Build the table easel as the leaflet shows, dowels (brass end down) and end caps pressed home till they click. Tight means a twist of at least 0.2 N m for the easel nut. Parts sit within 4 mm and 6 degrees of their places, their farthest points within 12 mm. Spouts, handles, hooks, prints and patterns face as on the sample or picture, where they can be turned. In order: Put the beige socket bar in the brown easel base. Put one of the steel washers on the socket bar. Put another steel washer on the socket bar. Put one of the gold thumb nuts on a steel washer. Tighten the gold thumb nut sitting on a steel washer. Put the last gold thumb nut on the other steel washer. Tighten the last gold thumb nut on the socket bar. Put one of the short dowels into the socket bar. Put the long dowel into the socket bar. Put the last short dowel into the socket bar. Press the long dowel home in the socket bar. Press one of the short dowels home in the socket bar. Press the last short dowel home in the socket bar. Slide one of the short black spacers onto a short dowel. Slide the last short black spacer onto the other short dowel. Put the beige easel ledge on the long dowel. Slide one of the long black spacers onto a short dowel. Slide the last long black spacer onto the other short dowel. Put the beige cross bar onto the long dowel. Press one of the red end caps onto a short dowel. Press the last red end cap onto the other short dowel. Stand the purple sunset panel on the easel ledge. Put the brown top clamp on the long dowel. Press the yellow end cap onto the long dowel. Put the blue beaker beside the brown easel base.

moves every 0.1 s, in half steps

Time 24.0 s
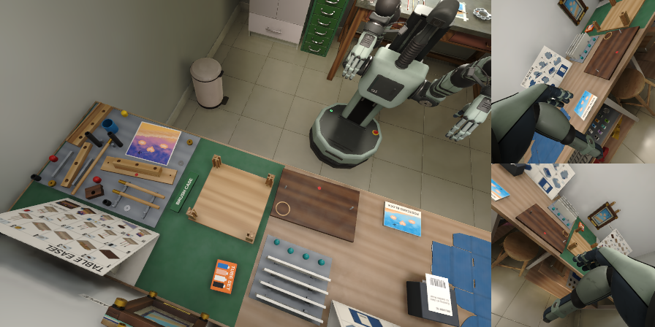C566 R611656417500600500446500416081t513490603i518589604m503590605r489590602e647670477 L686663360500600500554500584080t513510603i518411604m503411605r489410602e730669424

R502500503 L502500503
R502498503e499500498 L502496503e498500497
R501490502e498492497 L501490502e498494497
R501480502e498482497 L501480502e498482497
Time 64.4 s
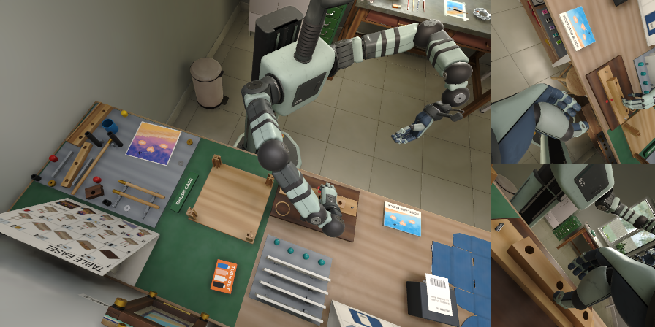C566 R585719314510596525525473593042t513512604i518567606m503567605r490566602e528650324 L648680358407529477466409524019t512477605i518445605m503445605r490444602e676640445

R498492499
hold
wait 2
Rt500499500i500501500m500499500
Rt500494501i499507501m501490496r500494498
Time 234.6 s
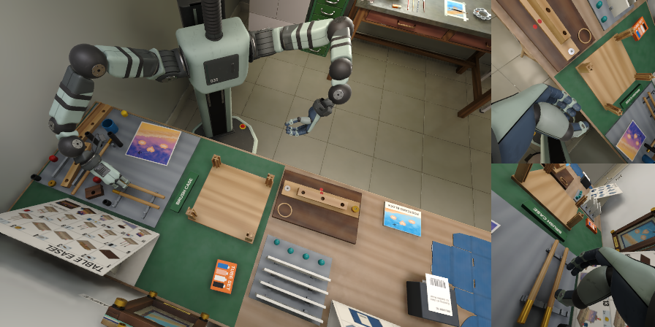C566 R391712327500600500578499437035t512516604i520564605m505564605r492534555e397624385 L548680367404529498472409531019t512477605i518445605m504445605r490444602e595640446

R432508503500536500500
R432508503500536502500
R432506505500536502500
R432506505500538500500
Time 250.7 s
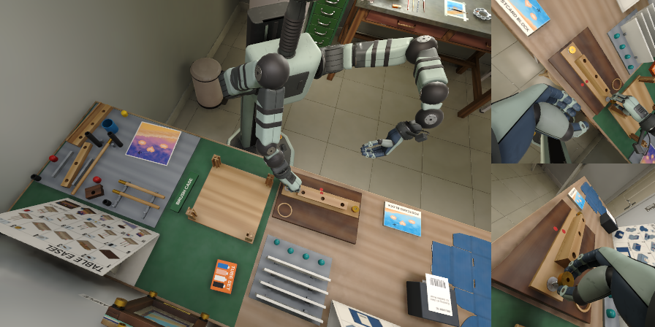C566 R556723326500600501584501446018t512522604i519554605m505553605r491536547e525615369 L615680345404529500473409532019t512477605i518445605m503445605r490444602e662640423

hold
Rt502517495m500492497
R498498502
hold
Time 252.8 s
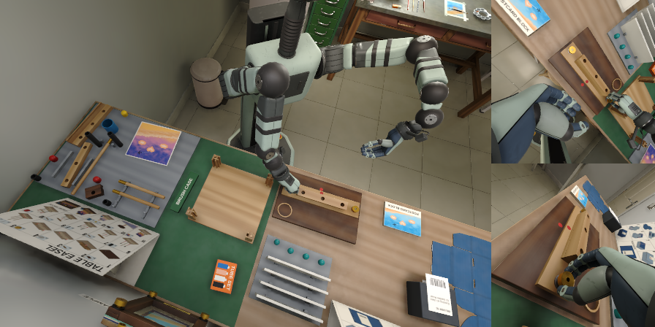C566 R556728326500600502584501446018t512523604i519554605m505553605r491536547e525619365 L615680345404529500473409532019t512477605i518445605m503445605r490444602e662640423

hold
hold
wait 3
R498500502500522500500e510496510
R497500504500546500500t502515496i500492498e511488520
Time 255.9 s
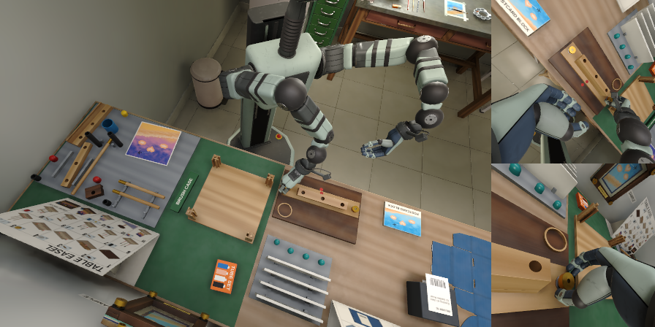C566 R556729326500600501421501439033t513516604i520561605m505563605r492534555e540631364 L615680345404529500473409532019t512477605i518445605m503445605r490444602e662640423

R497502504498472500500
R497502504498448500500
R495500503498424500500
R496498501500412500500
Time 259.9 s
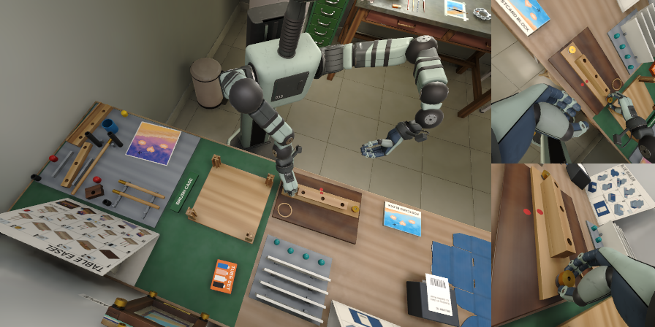C566 R556729326500600501539501408020t511523604i520556605m506555604r492534551e510623355 L615680345404529500473409532019t512477605i518445605m503445605r490444602e662640423

R498498500498604500500r500500498
R498496500498606500500t503511497i499494498m499496499r500501498
R498496502500608502500
R498498500500604502500t503509498i499496499m500497500
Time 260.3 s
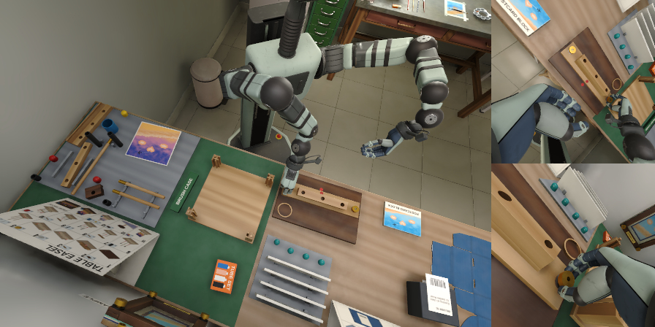C566 R556729327500600500458501409019t511523604i520555605m505554604r492535548e531627360 L615680345404529500473409532019t512477605i518445605m503445605r490444602e662640423

R498498502500586500500t501503500i500499500m501500500
R498496502500560500500t500499500i500501500m501501500r500499501
R498498500500514500500m500501499e505512495
R498498500500470500500t501499500i500501500m500501499
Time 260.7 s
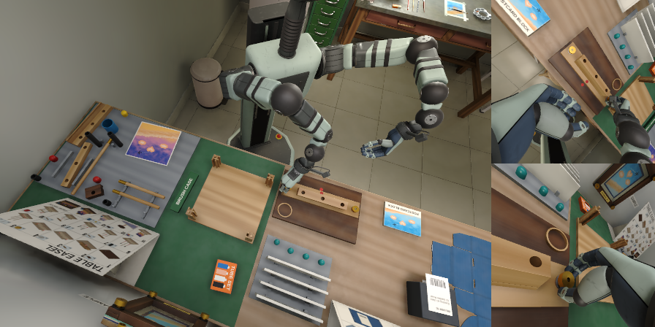C566 R556729327500600500423500436021t510521604i520556605m506555605r492535548e536632360 L615680345404529500473409532019t512477605i518445605m503445605r490444602e662640423

R496498499500430500500i500502500m500502500
R496500501500406500500t501498500i500504500m500504500
R496500501500396500500t500496499i500504500m500505500
R498500502500396498500m500503500
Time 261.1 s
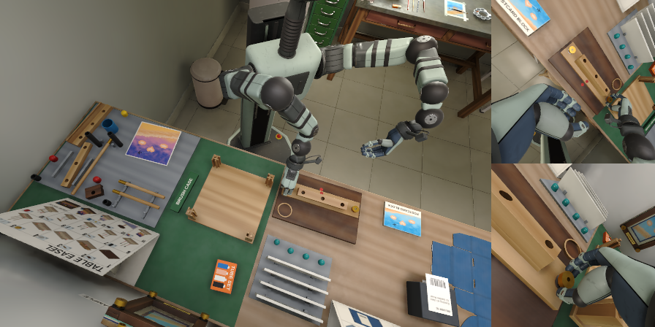C566 R556729326500600500476500403027t511519604i520559605m506558604r492534549e527625359 L615680345404529500473409532019t512477605i518445605m503445605r490444602e662640423

R500500500500398498500t500498500i500502500m500502500r500500502
R500500500500400498500t501501501i500500501m500501501r500500507e400484480
R498498500500402500500t502506501i500496501m500497501e418480496
R500496502498406500500t501505500e420494492
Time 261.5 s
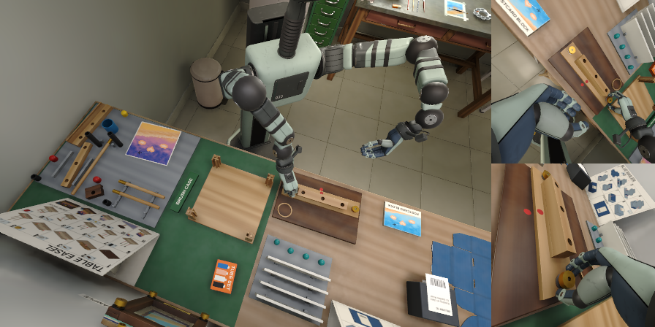C566 R556729326500600501547501412029t512518604i520560606m506560605r492534554e508621356 L615680345404529500473409532019t512477605i518445605m503445605r490444602e662640423

R502496502498416498500t501505500i500494500m500496500
R500498500500432498500t500505500i500494499m500495500
R498500498500468500500t500499500m500495500
R498500500500514500500t500504499m500499500r500500499
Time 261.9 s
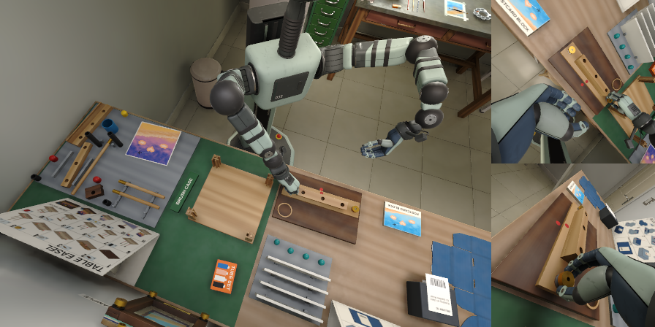C566 R556729326500600500581500441021t513521605i520555606m506555605r492534556e495623353 L614680345404529500472409532019t512477605i518445605m503445605r490444602e662640423

R499500504500554500500t501509498i499495499m500499499r500500497e540494505
R499500504500580502500t501513496i499494498m499498498e551504497
R497498504500590502500t503512497e572512496
R498498502500594500500t504512497i499492498m500495498r500500498
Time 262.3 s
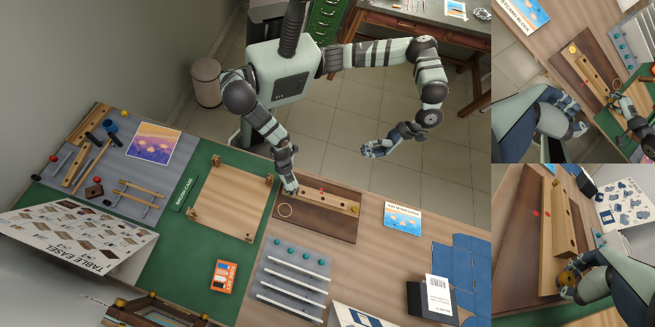C566 R556729326500600501543501409019t511524604i521555605m505555604r492534553e505624354 L615680345404529500472409532019t512477605i518445605m504445605r490444602e662640423

R498498500498594500500i498491498r500500498
R500496500498600502500m500496499r500500498
R500496502498604500500r500500498
R498498502498606500500
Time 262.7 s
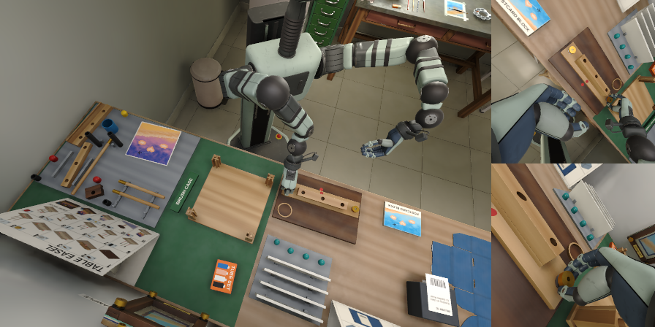C566 R556729327500600500473500404019t511523604i520554606m505553604r492534551e528626360 L615680345404529500473409532019t512477605i518445605m504445605r490444602e662640423

R498498502500600500500t502509498i499494498m500498499e557542502
R498496502500584500500t501503500i500498500m500499500
R498498502500556500500t500499500i500501500m500501500r500500501
R498498500500508500500
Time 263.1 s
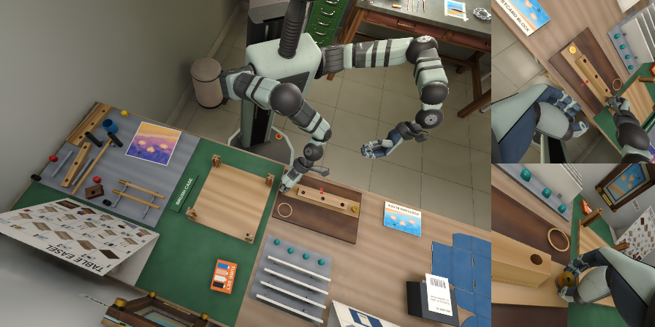C566 R556729327500600500424500435020t510521605i520555606m505554605r492534550e536632360 L615680345404529500473409532019t512477605i518445605m503445605r490444602e662640423

R498498500500464500500i500501500m500501500
R496498499500426500500t501500500i500502500m500502500
R496498501500404500500t501497500i500504500m500504500
R498500502500396498500t501494500i500507500m500507500r500500502
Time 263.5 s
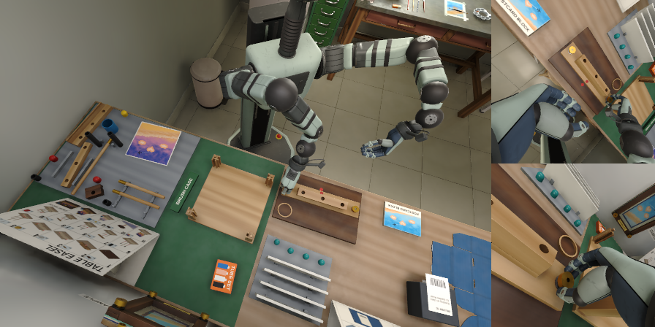C566 R556729326500600500460500408024t511520605i520557606m505556605r492534551e530627360 L615680345404529500473409532019t512477605i518445605m503445605r490444602e662640423

R498500500500396498500r500500503
R500500500500398498500t501498500r500500503
R500500502500400500500t501505500i500495500m500499501r500500503e401484483
R500500502500402500500t501507500i500493500m500494501e421482496
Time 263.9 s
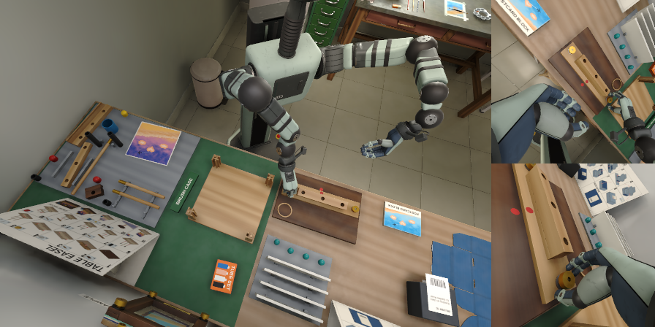C566 R556729326500600501533501406033t512516605i520562606m505562605r492534554e511622356 L615680345404529500473409532019t512477605i518445605m503445605r490444602e662640423

R500496502500406500500i500493499m500491500e422496491
R500496500498418498500t500505500i500494499m500495500
R500498498500436498500t500505500i500498500m500495500
R498500500500474500500t500504499i499497499m500499499
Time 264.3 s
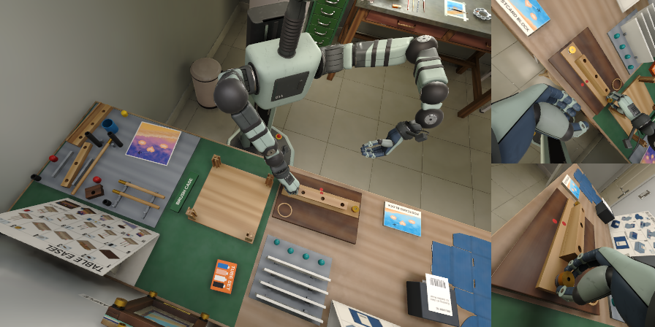C566 R556729326500600500576500435021t513521605i520555605m505555605r492534555e497623354 L615680345404529499473409532019t512477605i518445605m503445605r490444602e662640423

R500500502500518500500t500508498i499495499m500498499r500500498
R499500504500556500500t500512496i499492498m500497498e538496505
R497500504500582502500i499493498r500500497e549508496
R498498502500592502500t503512497i499492498m500495498e573512499
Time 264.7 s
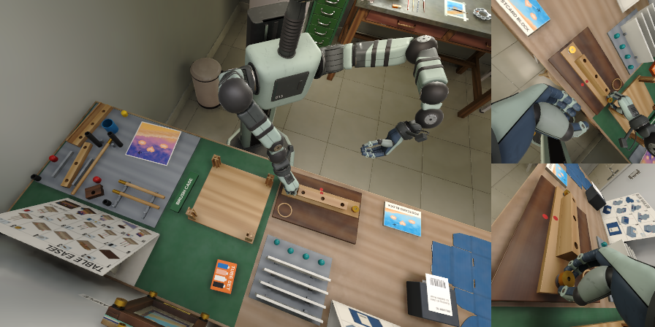C566 R556729326500600501556500417019t511523604i521555606m505554605r492534553e502623354 L615680345404529500473409532019t512477605i518445605m503445605r490444602e662640423

R498498500500594500500m500494498r500500498
R498498502498594500500r500500498
R498496502498600502500t504512497m500496499r500500498
R498496502500606500500
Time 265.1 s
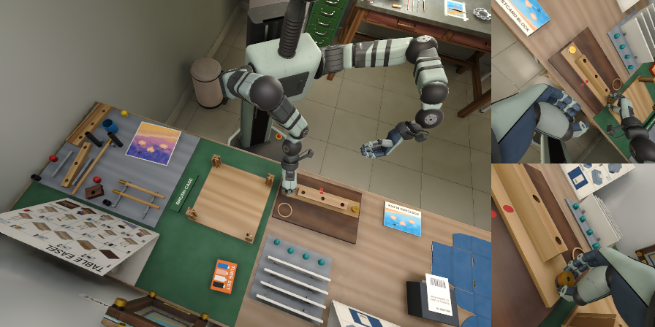C566 R556729326500600501490500400018t512523604i521554605m505553605r492534551e524624359 L615680345404529500473409532019t512477605i518445605m503445605r490444602e662640423

R498498502498606500500t504513497r500500498
R498498502498600500500t502508498i499495499m500497499e557542502
R498496502500582500500t500502500i500499500m500499500r500500501
R498498502500556500500t500499500i500501500m500501500
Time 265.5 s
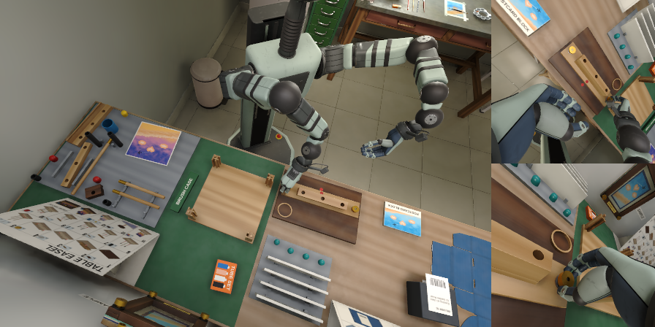C566 R556729327500600500429500430019t511522604i521555606m505553605r492534549e536631360 L615680345404529500473409532019t512477605i518445605m503445605r490444602e662640423

R498498502500528500500
Rt501500500i500501500m500501500
Rt501499500i500502500m500501500
Rt501497500i500504500m500504500
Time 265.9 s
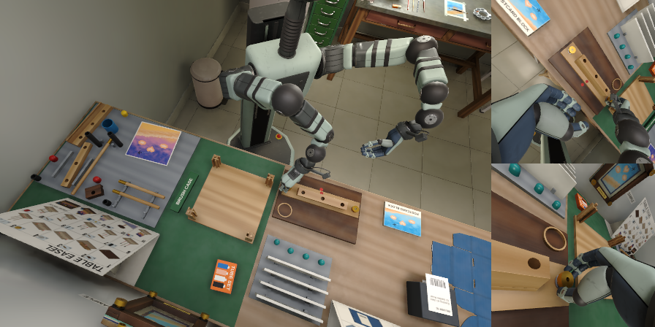C566 R556729327500600500420500439023t511520605i521556606m505555605r492534551e538633360 L615680345404529500473409532019t512477605i518445605m503445605r490444602e662640423

Rt501494500i500507500m500507500r500500502
Rt501495500i499505500r500500503
Rt501498500r500500503
Rr500500503
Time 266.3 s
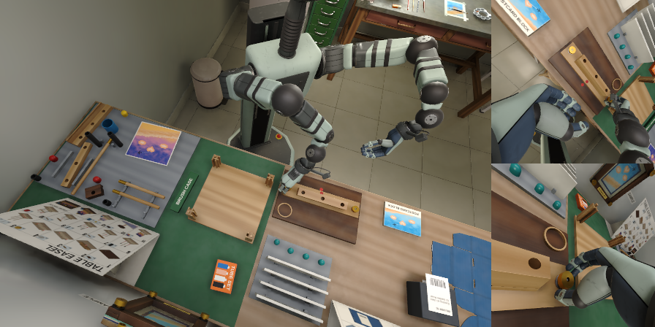C566 R556729327500600500421500439034t512516605i520562606m505562605r492534554e537633360 L615680345404529500473409532019t512477605i518445605m503445605r490444602e662640423

hold
Rt500501500
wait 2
R498498500500502500500
R498498500500500500500
R498500500500488500500
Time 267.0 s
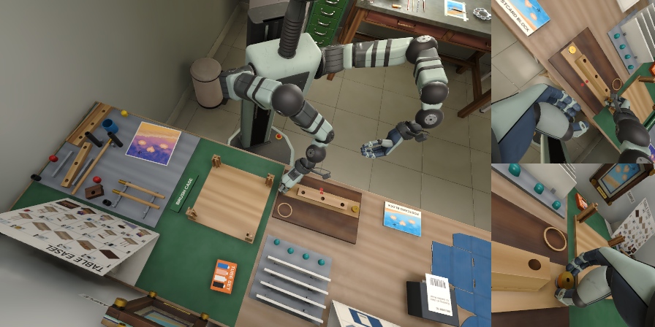C566 R556729327500600500420500440033t513517605i520562606m505562605r492534555e538633360 L615680345404529500473409532019t512477605i518445605m503445605r490444602e662640423

R498502500498472498500
R496500499498438498500
R498498500500406500500
R498498502500390500500
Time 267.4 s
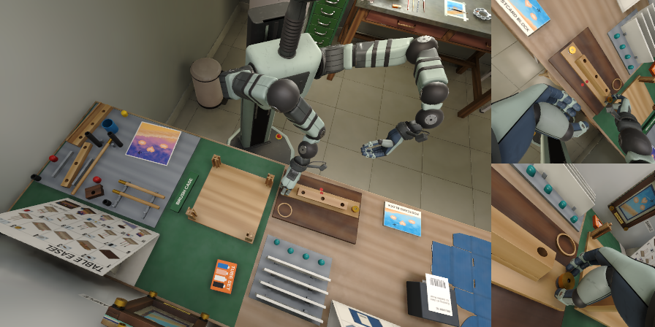C566 R556729326500600500453500412033t513517605i520562606m505562605r492534555e532628361 L615680345404529500473409532019t512477605i518445605m503445605r490444602e662640423

R498500502500390500500e417472477
R498500500500394498500
R498500500500400500500t500501500i500498500m500499500e404482481
R498500500498404500500t500505500i500494500m500495500e425478499
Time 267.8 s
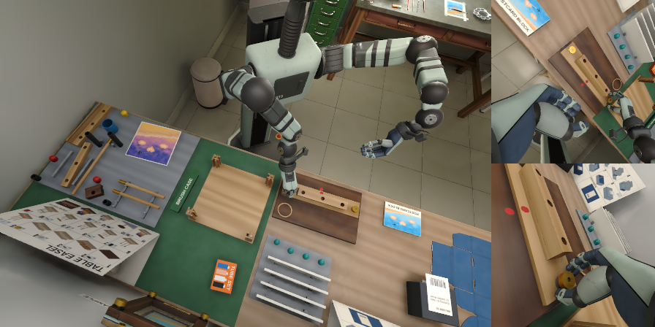C566 R556729326500600501527501404033t513517605i520562606m505562605r492534555e513622356 L615680345404529500473409532019t512477605i518445605m503445605r490444602e662640423

R502498502498408500500t500506500i500494500e430488496
R502496500500414498500i500493500m500495500
R500496500500430498500t500502500i500495500m500494500
R498498498500456498500t500503499i500498499m500499499
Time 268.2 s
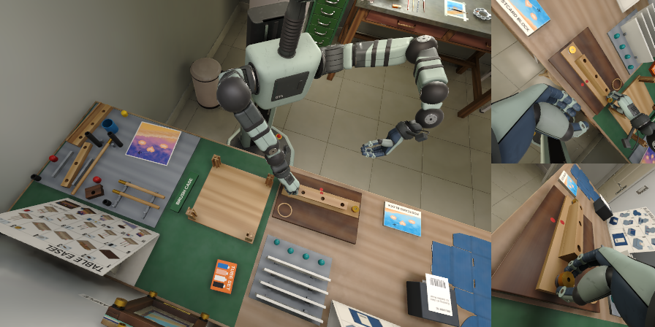C566 R556729326500600500573500432023t513520605i520555606m505557605r492534555e498622354 L615680345404529499473409532019t512477605i518445605m503445605r490444602e662640423

R500500500500498500500t500508498i499496498m500498498r500500499
R500500502500540500500t501512497i499494498m500497498r500500497e533492506
R499500504500572502500t501512497e546498502
R500498502500588500500t503512497i499493498m500497499e560510496
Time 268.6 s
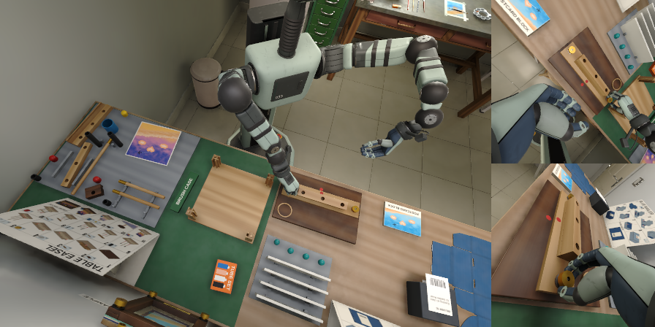C566 R556729326500600500562500422019t511523604i520555605m505553604r492534553e502622354 L615680345404529500472409532019t512477605i518445605m503445605r490444602e662640423

R498498502500594500500m500497499r500500498e588510505
R500498500498592500500r500500498
R500498502498598502500r500500498
R500496502498604502500t504512497r500500498
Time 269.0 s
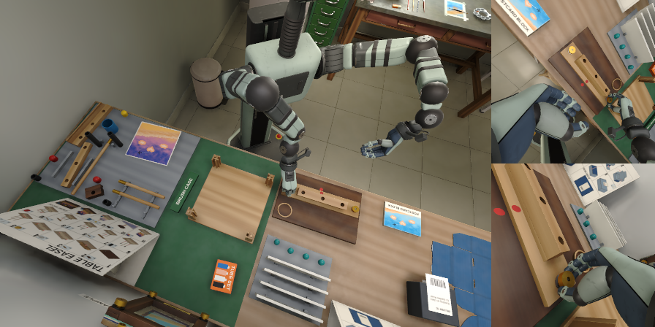C566 R556729326500600500500500400019t511522604i520554605m505553604r492534551e522624358 L615680345404529500473409532019t512477605i518445605m504445605r490444602e662640423

R500496500500606500500
R498496500500606500500t504511497r500500498
R498496500498592500500t502505499i500497499m500499499r500500499
R500496502498570500500t501500500i500501500m500501500r500500501
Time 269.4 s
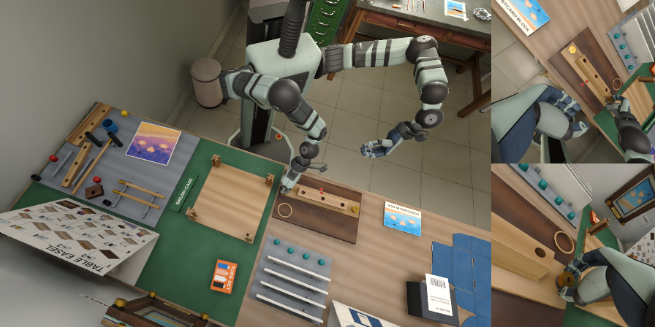C566 R556729326500600500433500425019t510522604i520554605m505553604r492534549e536630361 L615680345404529500473409532019t512477605i518445605m504445605r490444602e662640423

R500496502500528500500t500499500
R498498500500482500500t501499500i500501500
R496498499500440500500t501499500i500501500m500501500e472480497
R498500502500412500500t501498500i500502500m500502500
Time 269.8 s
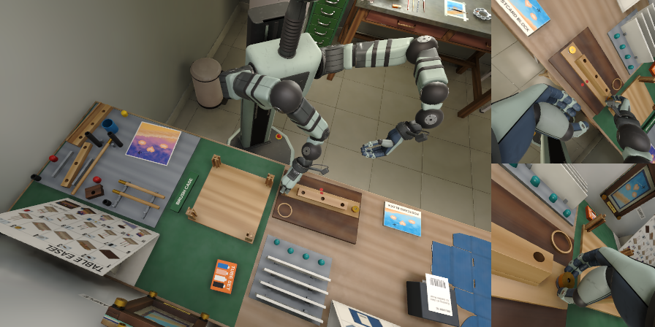C566 R556729326500600500438500421023t511520604i520555605m505555604r492534550e535629361 L615680345404529500473409532019t512477605i518445605m503445605r490444602e662640423

R498500502500400500500t501495500i500506500m500506500r500500501
R498500500500396500500m500507500r500500503
R498498500500396498500t501498500m500505501r500500504
R498500502500398498500t501502500i499500500m500502501r500500504e401482477
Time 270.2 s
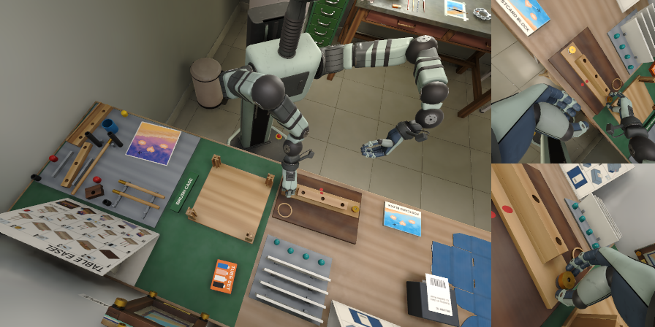C566 R556729326500600500499500400032t511516604i520561605m505561604r492534552e519623358 L615680345404529500473409532019t512477605i518445605m503445605r490444602e662640423

R500500502500402500500t501506500i500495500m500496501e418480494
R500498500498406500500m500492500e426490493
R502496500498414500500t501505500i500495500m500495500
R500496498500428498500t500504500i500495500m500495500
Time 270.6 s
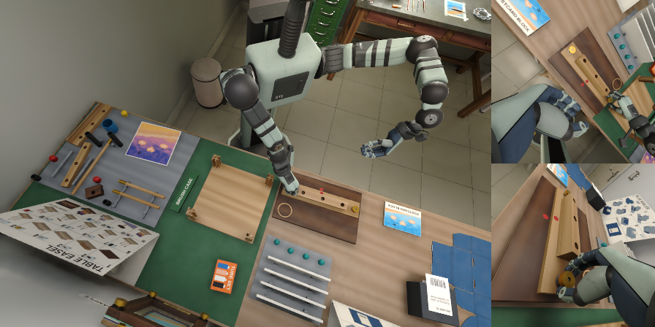C566 R556729326500600499569499427023t512520604i520556605m505556605r492534555e502621356 L615680345404529499473409532019t512477605i518445605m504445605r490444602e662640423

R498500498500456498500t500502500i499500500m500499500
R498500500500500500500t500506499i499498500m500498499r500500499
R500500502500542502500t501510497i499497498m500497498r500500497e535494508
R499500504500574502500t500506498i500497499m500499499e546500502
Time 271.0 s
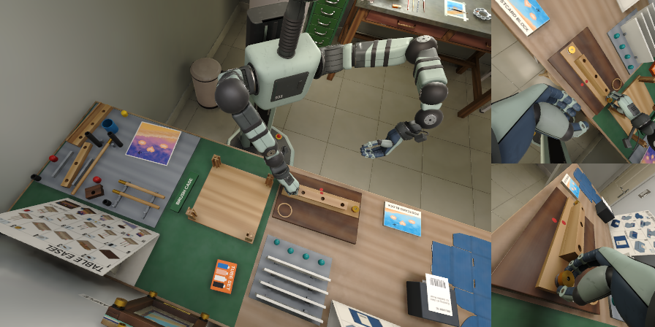C566 R556729326500600500572500431020t512522604i519555605m505554605r492534554e500622355 L614680345404529500472409532019t512477605i518445605m504445605r490444602e662640423

R500498502500590500500t502507499i500495499m500497500e560512496
R500496502500594500500t503508498m500496499r500500498
R500496502498594500500t504509498i499494499m499495499r500500498e612504524
R500496502498598500500t504511497i499494498m499495498r500500498
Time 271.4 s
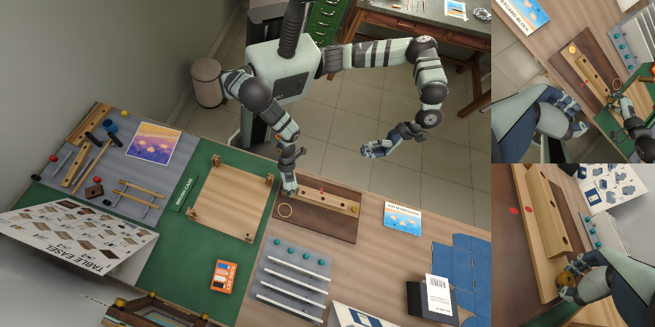C566 R556729326500600501516501401019t511522604i520555605m505553605r492534551e517623357 L614680345404529500472409532019t512477605i518445605m504445605r490444602e662640423

R500496502498604500500t504512497r500500498
R500496500498608500500i499494498r500500498
R500496500498606500500t503510498i499495499m500497499
R500496502498590500500t501504499i500498499m500499499r500501500
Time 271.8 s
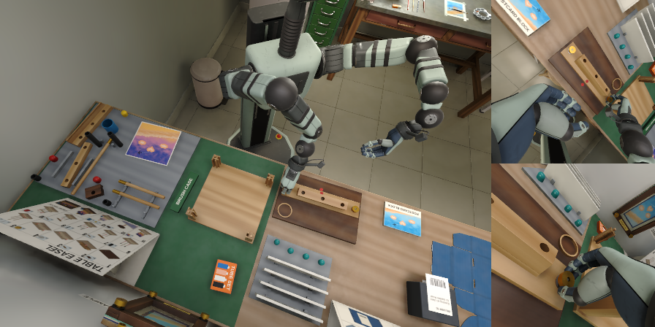C566 R556729326501600500444500417019t511522604i520554605m505553605r492534549e534629361 L615680345404529500473409532019t512477605i518445605m504445605r490444602e662640423

R500496502500568500500t501500500i500501500m500501500r500500501
R500496500500524500500t501499500
R498498500500478500500t501499500i500501500
R496498499500436500500t501499500i500501500m500501500
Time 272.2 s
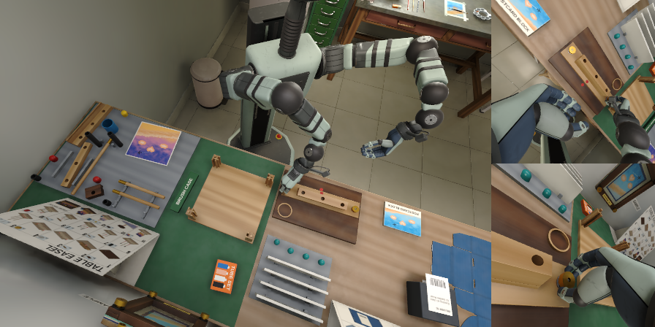C566 R556729326501600500429500430022t511521604i520556605m505555605r492534550e536631361 L615680345404529500473409532019t512477605i518445605m503445605r490444602e662640423

R496498501500410500500t501498500i500502500m500502500
R498498502498398500500t500495500i500505500m500507500r500500501e439468487
R498500500500396500500t501494500i500505500m500507500r500500503
R498500500500396500500t501497500r500500504
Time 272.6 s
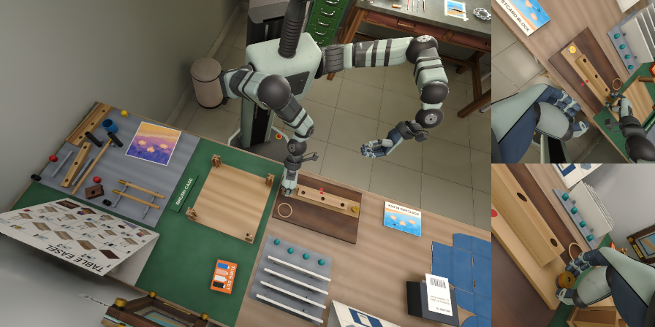C566 R556729326500600500491500400031t511517604i520560605m505560605r492534551e524624359 L615680345404529500473409532019t512477605i518445605m503445605r490444602e662640423

R498500500500398500500t501502500i500500501m501500500r500500505e404482481
R500500502500402498500t501507500i500496500m501495500e421478498
R500498502500406498500i500495500m501491500e426490495
R502496500498414498500t500505500i500494499m500496500
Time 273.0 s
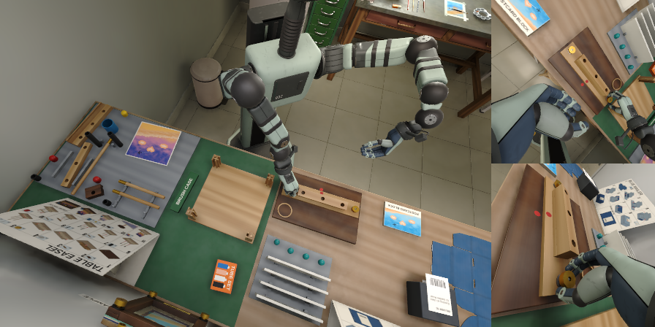C566 R556729326500600500558500419025t513520604i520558605m506558605r492534556e507620357 L615680345404529500473409532019t512477605i518445605m504445605r490444602e662640423

R500496498498430500500t500504500i500495500m500495500
R498498500500460500500t500501500i500499500m500499500
R500500500500506500500t500506499i499499500m500497499r500500499
R500500502500546500500t500510497i499496498m499496498r500500497e532496504
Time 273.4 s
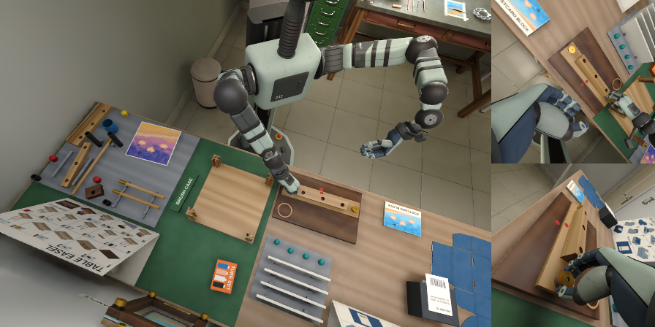C566 R556729326500600500578500438021t513521605i520556605m506554605r492534556e499622355 L614680345404529500472409532019t512477605i518445605m503445605r490444602e662640423

R499500504500576500500e543504499
R500498502500590500500t502511497i500495498m500496498e562512497
R498496502500592500500r500500498
R500496502498594500500t504510498i499494499m500495499r500500498
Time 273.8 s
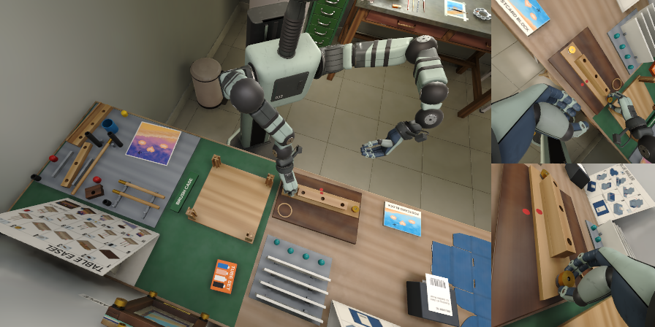C566 R555729326501600501530501405019t511523604i520555605m505554604r492534553e511623356 L614680345404529500472409532019t512477605i518445605m503445605r490444602e662640423

R500496502498598502500r500500498e611514529
R500496500498604502500r500500498
R500496500498606500500
R500496502498606500500t503509498i499496499m500497499r500500498
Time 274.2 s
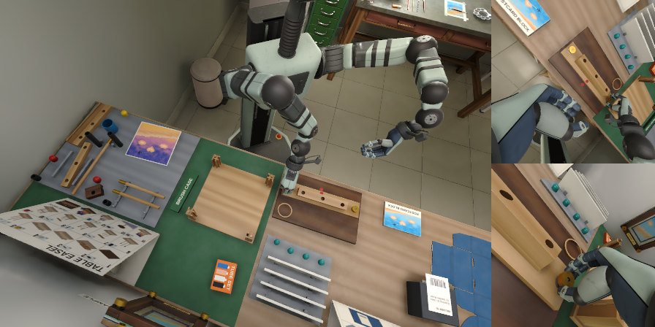C566 R556729326500600500459500409019t511522604i520554605m505553605r492534550e531627361 L615680345404529500473409532019t512477605i518445605m503445605r490444602e662640423

R500496502500588500500t501504499i500499499m500499499r499500500
R500498502500564500500t500500499i500501500m500501500r500500501
R498498502500536500500t500499500
R498498502500516500500t501499500i500501500m500501500
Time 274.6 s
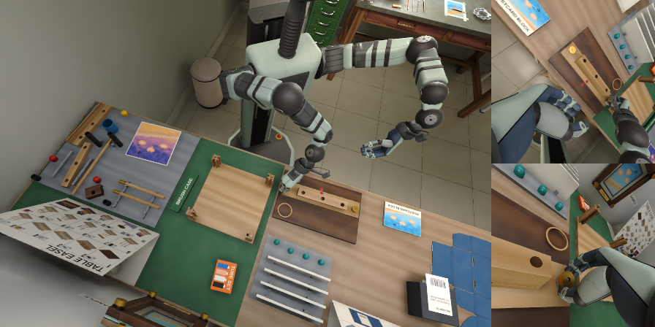C566 R556729327500600500422500437021t510521604i520556605m505554605r492534550e538632361 L615680345404529500473409532019t512477605i518445605m503445605r490444602e662640423

Rt501499500i500501500
Rt501498500i500503500m500503500
Rt501495500i500505500m500507500r500500501
Rt501496500r500500503
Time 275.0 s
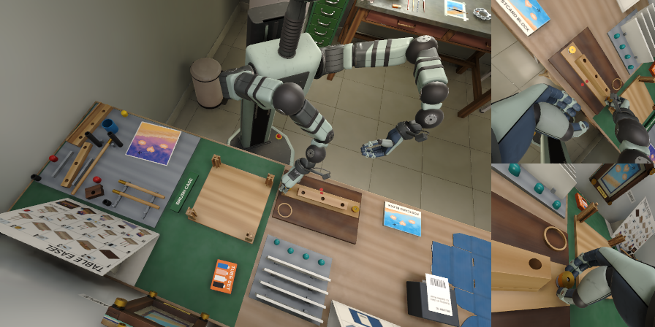C566 R556729327500600500420500440027t511519604i520558605m505558605r492534551e538633361 L615680345404529500473409532019t512477605i518445605m503445605r490444602e662640423

Rt501498500i500503500r500500504
Ri500502500
R498498502
Rr500500501
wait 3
R498500500500498500500
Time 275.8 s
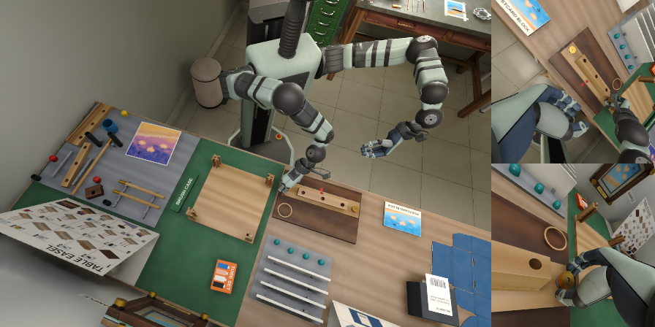C566 R556729327500600500420500440033t512517604i520562605m505562605r492534555e538633361 L615680345404529500473409532019t512477605i518445605m503445605r490444602e662640423

R498500500498488500500
R496500499498472500500
R496498501500446500500
R496500501500424500500
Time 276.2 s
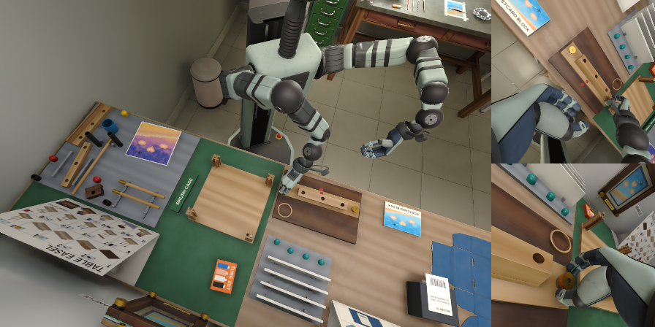C566 R556729326500600499430500429033t512517604i520562605m505562605r492534555e536630361 L615680345404529500473409532019t512477605i518445605m503445605r490444602e662640423

R498500500500414500500e453470492
R498498500500412500500
R498500500500410500500
R498500500500410498500
